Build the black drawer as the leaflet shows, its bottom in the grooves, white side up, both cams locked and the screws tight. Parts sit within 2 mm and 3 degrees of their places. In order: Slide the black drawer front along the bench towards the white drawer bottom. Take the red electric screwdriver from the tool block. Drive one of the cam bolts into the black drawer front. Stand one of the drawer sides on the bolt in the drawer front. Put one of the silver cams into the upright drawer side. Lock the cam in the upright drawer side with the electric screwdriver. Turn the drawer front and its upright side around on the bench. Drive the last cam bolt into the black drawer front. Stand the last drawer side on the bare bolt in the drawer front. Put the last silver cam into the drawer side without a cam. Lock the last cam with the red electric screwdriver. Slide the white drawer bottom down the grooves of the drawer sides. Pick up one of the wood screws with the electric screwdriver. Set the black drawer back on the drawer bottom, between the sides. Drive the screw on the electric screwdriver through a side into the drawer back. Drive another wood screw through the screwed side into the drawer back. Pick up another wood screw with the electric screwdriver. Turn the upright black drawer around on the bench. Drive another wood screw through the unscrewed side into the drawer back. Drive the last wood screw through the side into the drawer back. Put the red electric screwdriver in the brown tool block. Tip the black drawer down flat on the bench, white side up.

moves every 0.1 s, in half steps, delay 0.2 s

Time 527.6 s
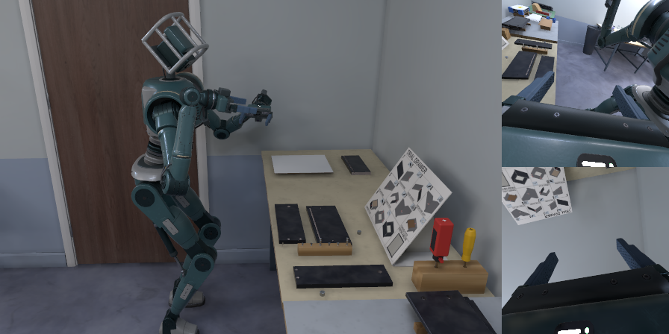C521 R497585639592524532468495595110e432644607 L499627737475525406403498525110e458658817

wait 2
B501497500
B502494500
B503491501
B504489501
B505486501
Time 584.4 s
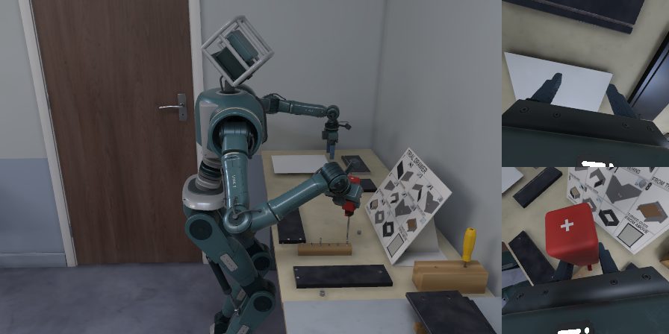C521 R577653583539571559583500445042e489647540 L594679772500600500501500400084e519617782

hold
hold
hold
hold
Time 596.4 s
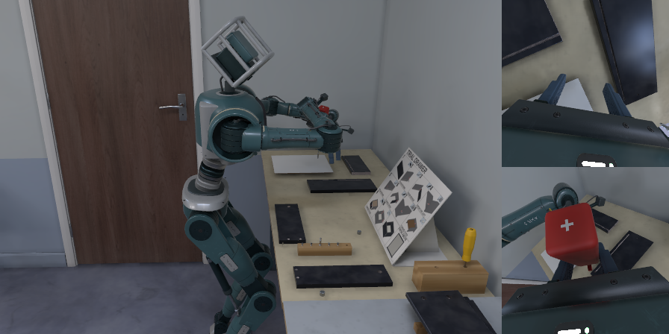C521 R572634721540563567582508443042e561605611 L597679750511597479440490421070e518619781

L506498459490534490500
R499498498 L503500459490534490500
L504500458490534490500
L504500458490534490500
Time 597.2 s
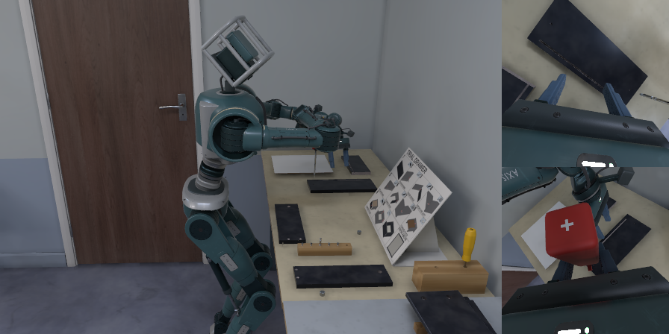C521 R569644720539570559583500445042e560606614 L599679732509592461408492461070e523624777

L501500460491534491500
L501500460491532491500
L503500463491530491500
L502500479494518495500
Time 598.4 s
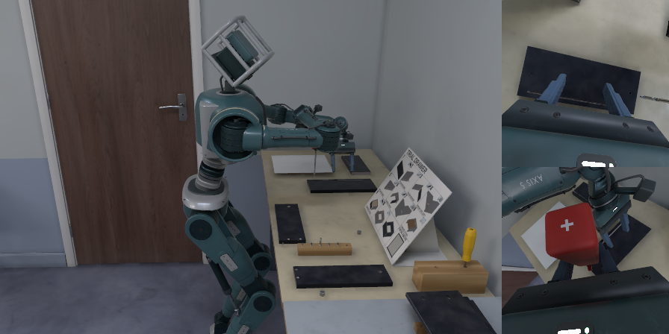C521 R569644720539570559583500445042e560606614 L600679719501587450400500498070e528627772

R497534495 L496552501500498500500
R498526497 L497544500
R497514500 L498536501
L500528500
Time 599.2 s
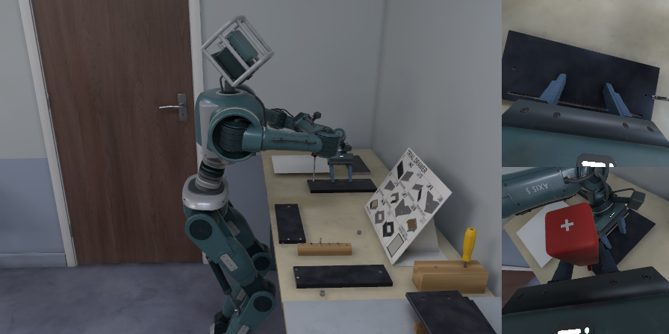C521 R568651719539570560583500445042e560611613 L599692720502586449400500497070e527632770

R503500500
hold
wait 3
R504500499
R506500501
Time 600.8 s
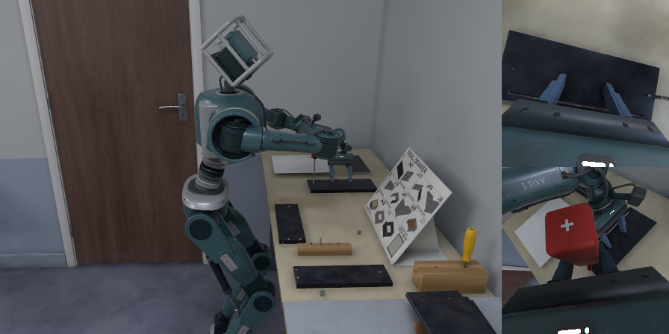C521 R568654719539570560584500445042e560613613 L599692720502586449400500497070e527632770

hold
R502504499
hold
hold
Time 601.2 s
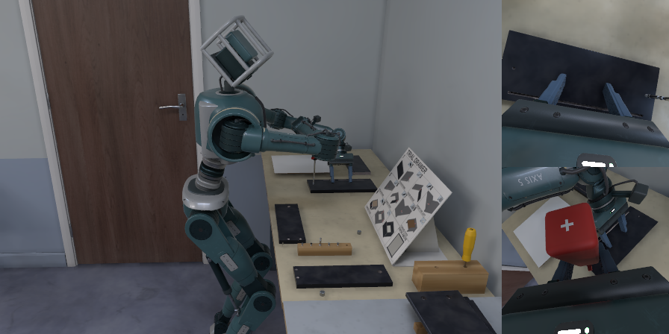C521 R568655719539570560584500445042e560613612 L599692720502586449400500497070e527632770

hold
R503508500
R501510502
hold
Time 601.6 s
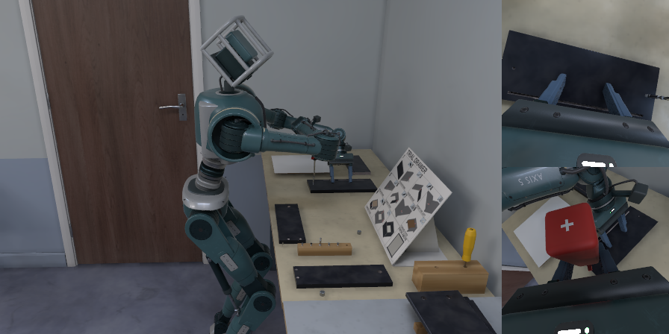C521 R568655719539570560584500445042e560614612 L599692720502586449400500497070e527632770

R501512502
hold
hold
R506514501
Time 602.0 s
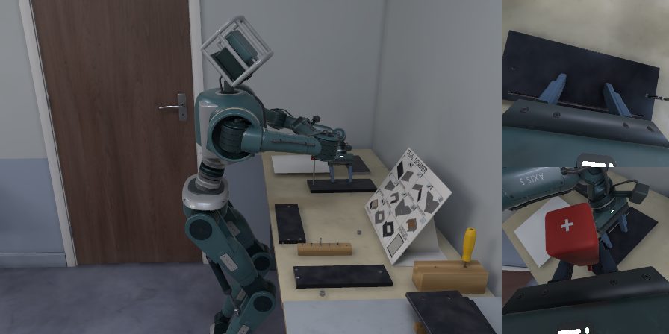C521 R567655719539569560584500445042e560614612 L599692720502586449400500497070e527633770

hold
hold
hold
hold
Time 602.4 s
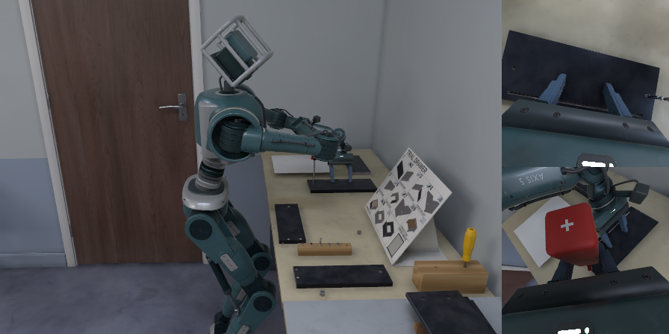C521 R567655719539569560584500446042e560614612 L599692720502586449400500497070e527633770

hold
Re500498503
R504514502
hold
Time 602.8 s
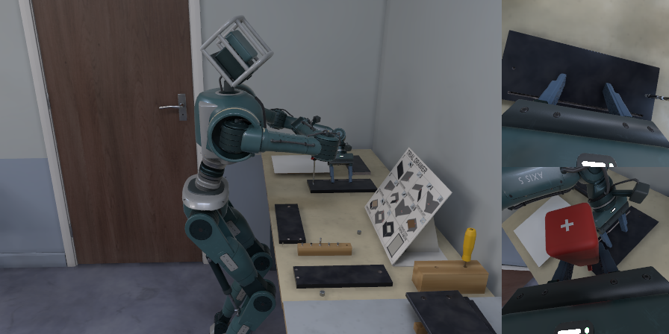C521 R567656719539570560584500446042e560613612 L599692720502586449400500497070e527632770

hold
hold
R506514501
hold
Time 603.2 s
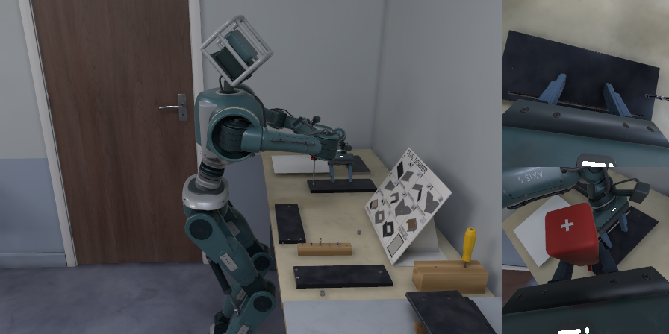C521 R567656719539570560584500446042e560613613 L599692720502586449400500497070e527632770

hold
hold
hold
hold
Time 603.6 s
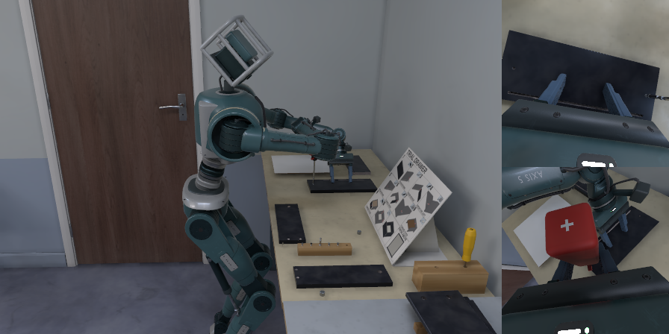C521 R567656719539570560584500446042e560613612 L599692720502586449400500497070e527632770

R504514502
hold
hold
hold
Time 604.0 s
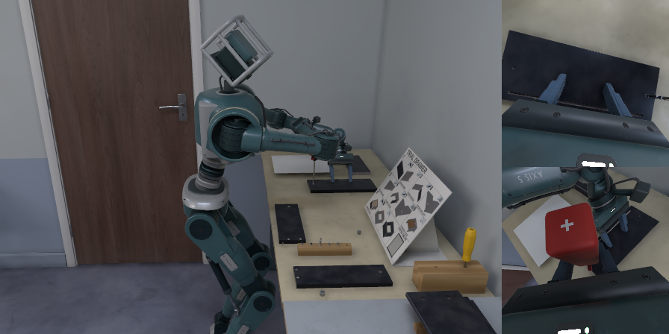C521 R567656719539570560584500446042e560613612 L599692720502586449400500497070e527632770

R506516501
hold
hold
hold
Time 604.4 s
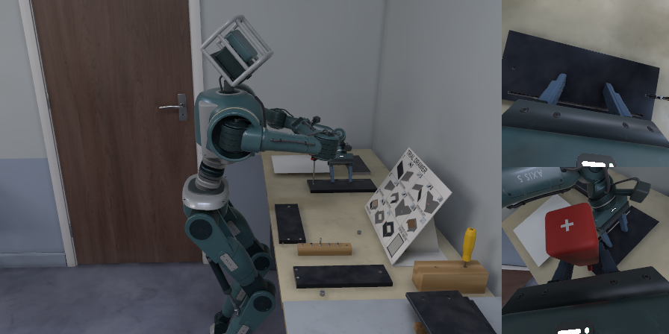C521 R567656719539570560584500446042e560613612 L599692720502586449400500497070e527632770

R504516502
hold
R504518502
hold
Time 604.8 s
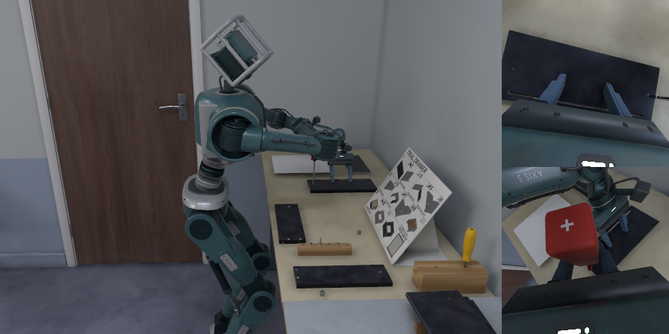C521 R567656719539570560584500446042e560613612 L599692720502586449400500497070e527632770

hold
R506518501
hold
hold
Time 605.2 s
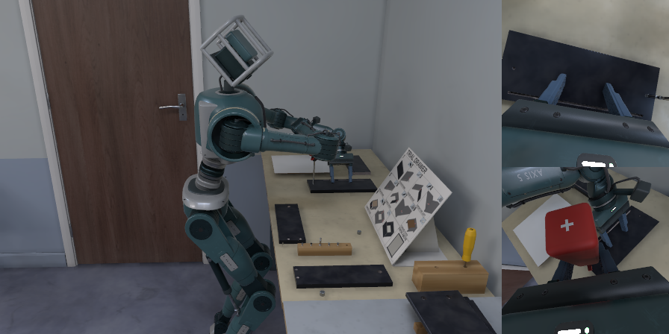C521 R567656719539570560584500446042e560613612 L599692720502586449400500497070e527632770

hold
hold
R506518501
hold
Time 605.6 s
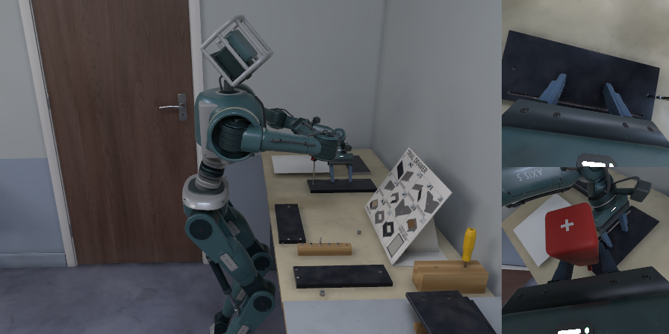C521 R567657719539570560584500446042e560614612 L599692720502586449400500497070e527632770

hold
R506520501
hold
hold
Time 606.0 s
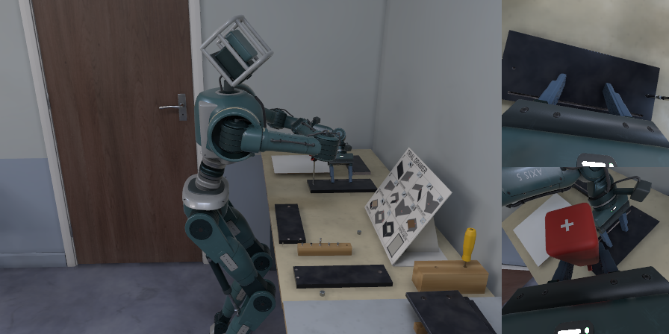C521 R567657719539569561584500446042e560614612 L599692720502586449400500497070e527632770

hold
R507520503
hold
R506522501
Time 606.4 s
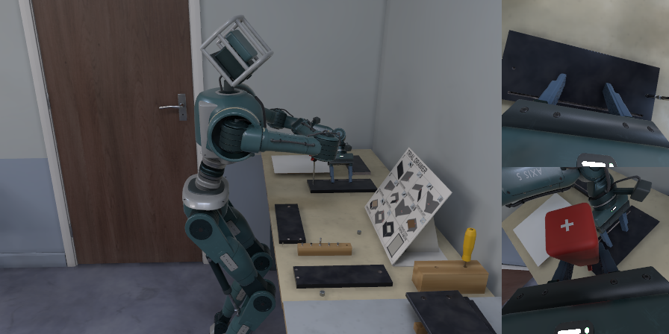C521 R567657719539569561584500446042e560614612 L599692720502586449400500497070e527632770

hold
hold
R507522503
hold
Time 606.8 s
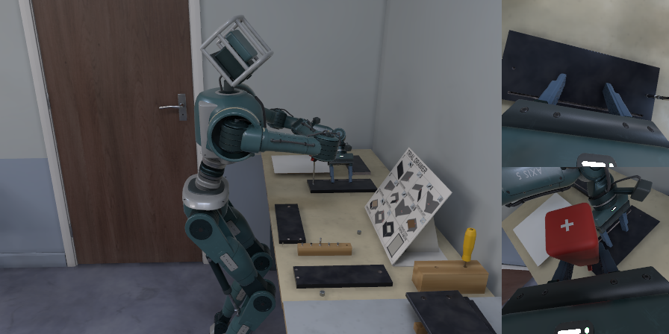C521 R567657719539569561584500446042e559614612 L599692720502586449400500497070e527632770

hold
R506522501
hold
R506524501
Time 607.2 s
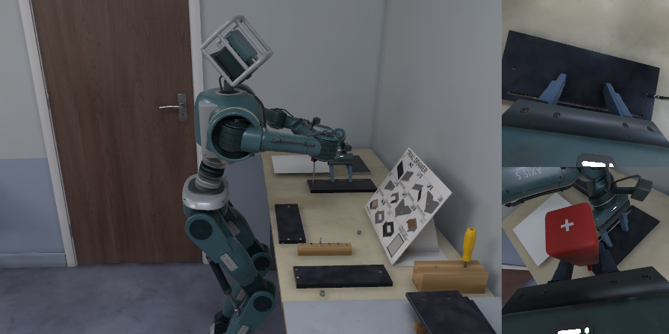C521 R567657719539570560584500446042e559614612 L599692720502586449400500497070e527632770

hold
R507524503
hold
hold
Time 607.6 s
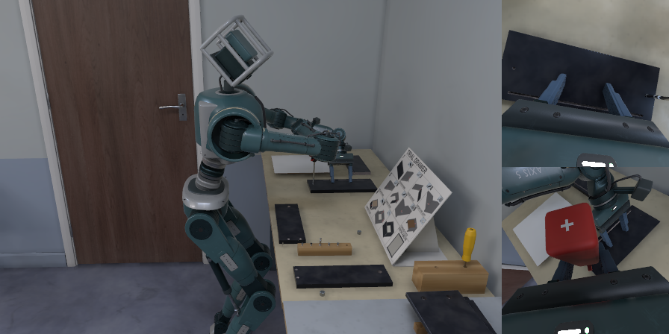C521 R567657719539569561584500446042e559614612 L599692720502586449400500497070e527632770

R507524503
hold
R506526501500506503500
hold
R507528503
R507530503
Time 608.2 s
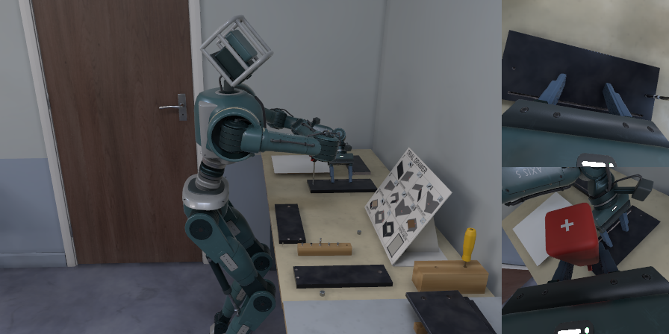C521 R567657719539569561584499446042e559614612 L599692720502586449400500497070e527632770

R507532503
R507534503
R507536503
R508540501
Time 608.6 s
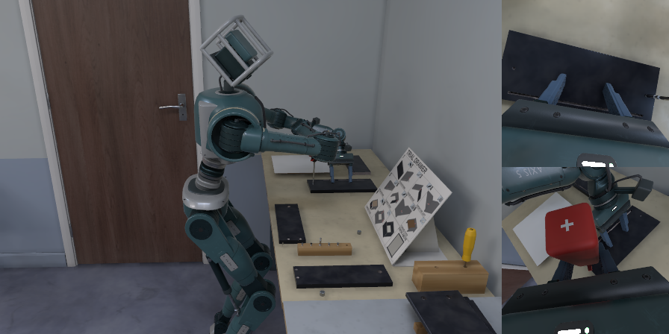C521 R567657719539569561585499447042e559614612 L599692720502586449400500497070e527632769

R508542501
hold
hold
R510544503
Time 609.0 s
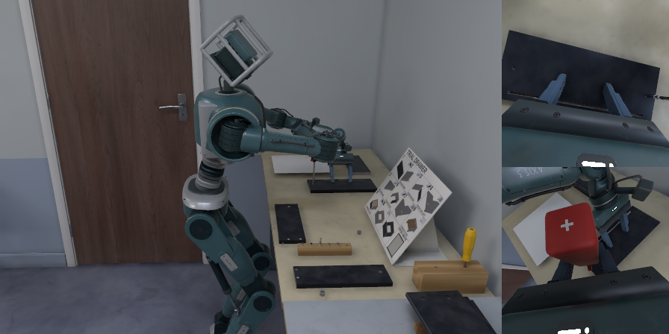C521 R567657719539569561585499447042e559615612 L599692720502586450400500497070e528632769

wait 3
R507530503
R507514503
R507500503
R507488503e502484506
R504488502
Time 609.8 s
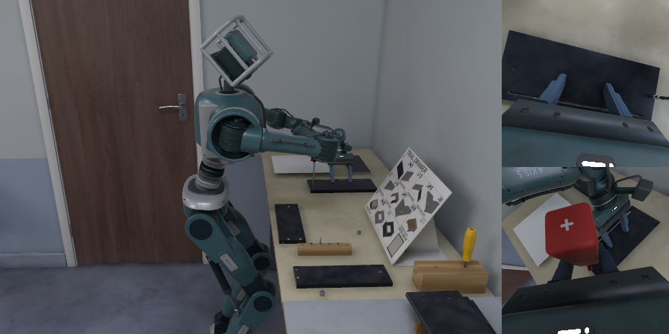C521 R567657719539569560584500446042e559615612 L599692720502586449400500497070e527632770

R503492500
hold
hold
R501480502 L498490501
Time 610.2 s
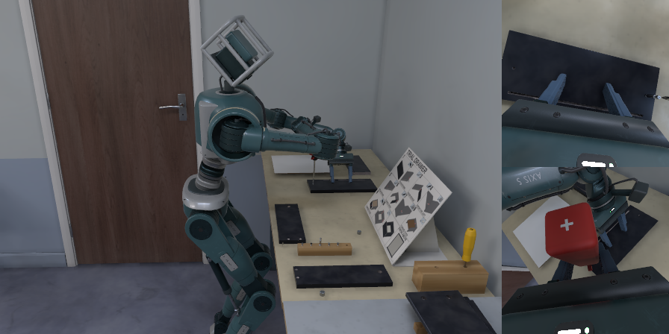C521 R568656719539570559583500444042e560613613 L599692720502586449400500497070e527632770

R501460502 L498458501
R500448500 L502428499
R497450500 L499426498
R499470498 L500454500
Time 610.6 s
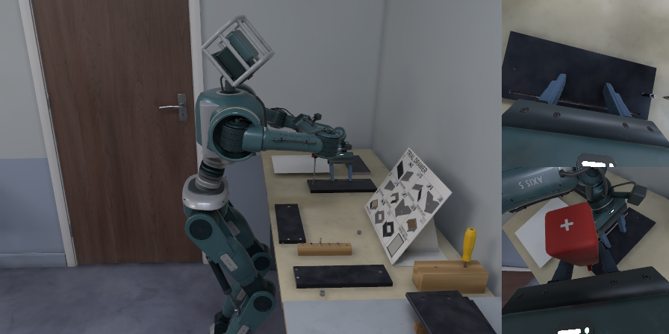C521 R568650719539570559583500444042e560609613 L599687720501587450400500497070e527629772

R500490500
hold
hold
hold
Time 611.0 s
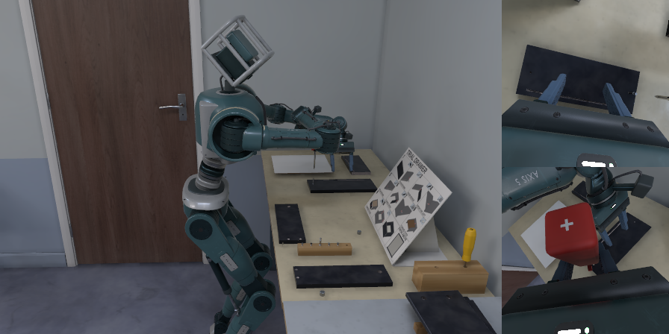C521 R568645719539570559583500444042e560607613 L599679720502587450400500497070e527627773

hold
R497500500
hold
R497500500
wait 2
B500499500
B499497500
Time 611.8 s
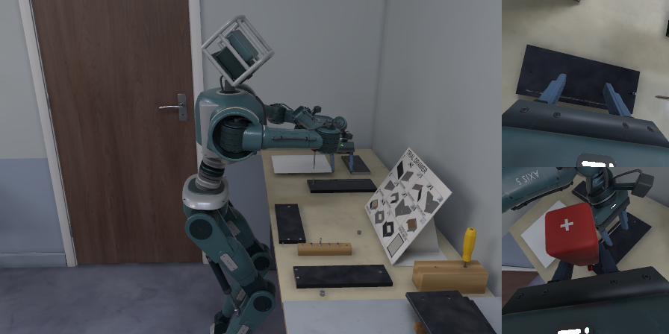C521 R568645719539570559583500444042e560607613 L599679720502587450400500497070e527627773

B498493500
B497490500
L500500497 B497486500
B496483500
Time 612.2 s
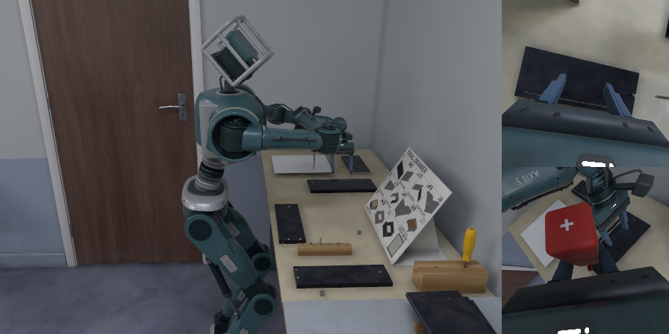C521 R567645717539570559583500444042e560607610 L598679717502587450400500497070e526627770

B495480500
B494477500
B494474500
B493472500
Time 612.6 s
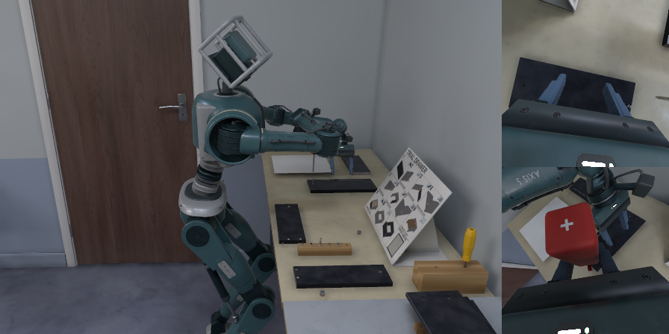C521 R565645709539570559583500444042e558607602 L597679709502587450400500497070e525627762

B493470500
B492467501
B491465501
B491464500
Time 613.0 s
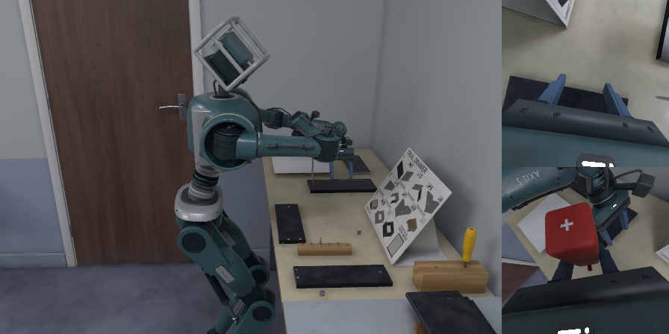C521 R562645696539570559583500444042e555607589 L594679696502587450400500497070e522627749

B491462500
B491461500
B490460500
B490460500
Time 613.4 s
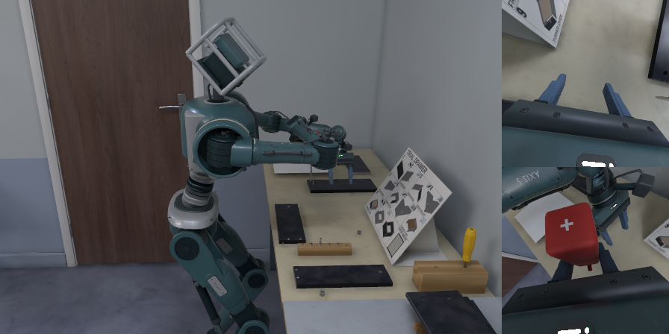C521 R559645680539570559583500445042e552607573 L590679680502587450400500497070e518627733

B490461500
B490460500
B490460500
B491461500
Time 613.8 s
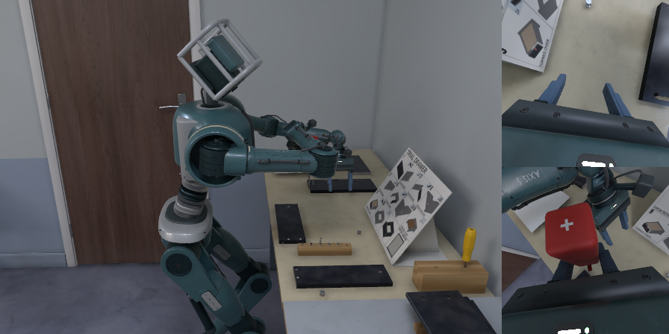C521 R555645663539570559583500445042e548607556 L586679663502587450400500497070e514627716

B491463500
B491465500
B491466500
B492468500
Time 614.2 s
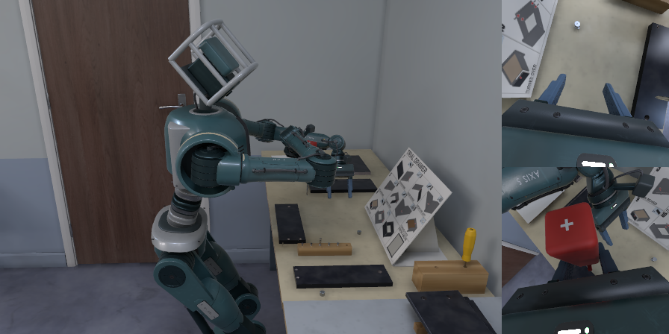C521 R551645646539570559583500445042e544607540 L583679647502587450400500497070e511627700

B493469501
B494472501
B494475500
B494478500
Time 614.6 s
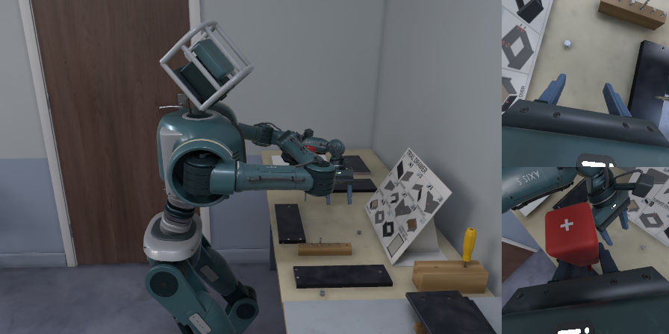C521 R548645633539570560583500445042e541607527 L580679634502587450400500497070e508627687

B495481500
B496484500
B497488500
B498491500
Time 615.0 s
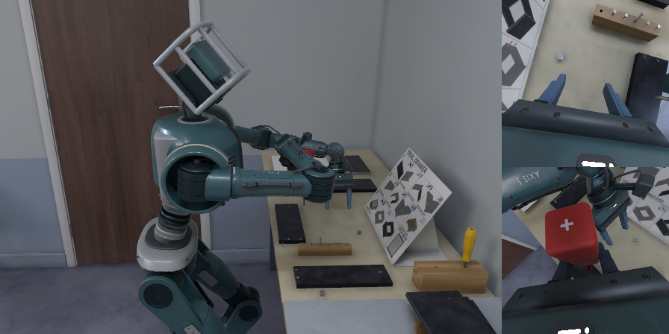C521 R546645625539570560583500445042e539607518 L578679625502587450400500497070e506627678

B499494500
hold
hold
hold
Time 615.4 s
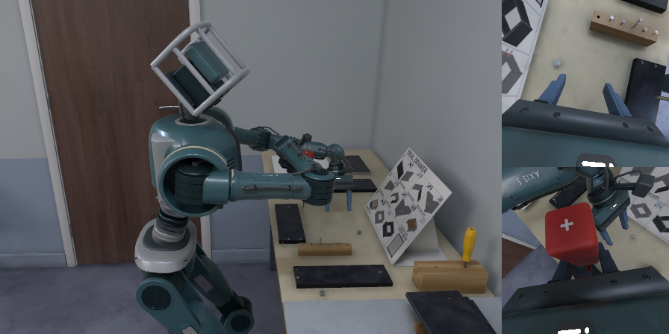C521 R546645622539570560583500445042e539607516 L577679622502587450400500497070e505627675

hold
hold
R504476458500504500500 L501500470499484498540
R510454417500508500500 L503500442498468497500
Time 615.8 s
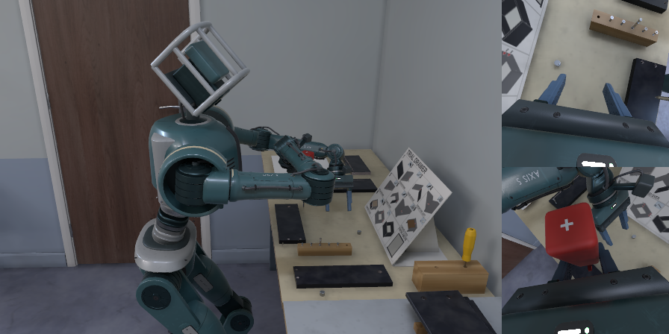C521 R546645622539570559583500445042e539607516 L577679623502587450400500497070e505627676

R513442398500510500500 L504500429495462496500
R512444399500510500500e500466407 L505500431495462496500
R513446400500508500500e494464409 L504500433495462496500
R515444399500510500500e486466407 L505498431497462495500e502504496
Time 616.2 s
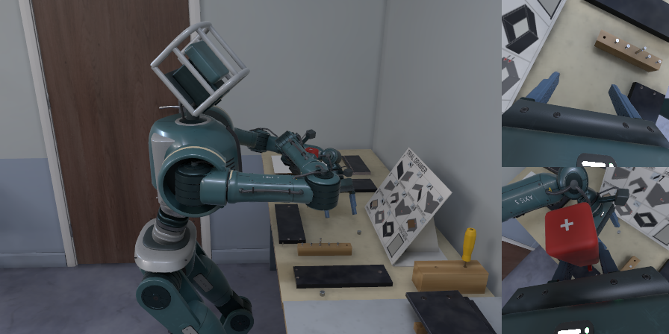C521 R548635603543570557580501440042e540602499 L578679609517585450404502472102e504629675

R513444398500510500500e480470409 L504500429497462495500e510516483
R512446399499510498500e473470409 L503500432496462498500
R513444400499510498500 L503500434496462498500
R512444399500510500500 L503502434496460498500
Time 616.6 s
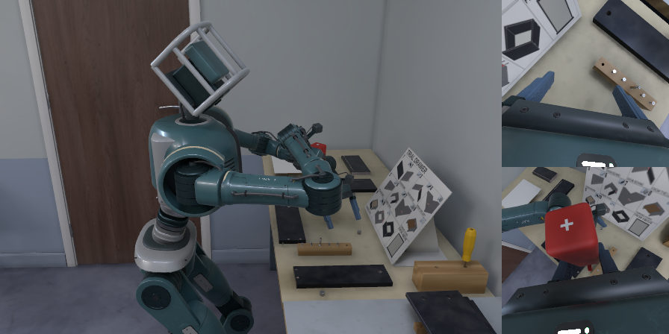C521 R551624582547570554575500434042e536596479 L579679595533583455416504447110e506632672

R512444399500510500500 L503502434495460496500
R513446400500508500500 L503500434495462496500
R513444400500508500500 L504500436497462495500
R515444399500510500500e437484425 L504500436497462495500
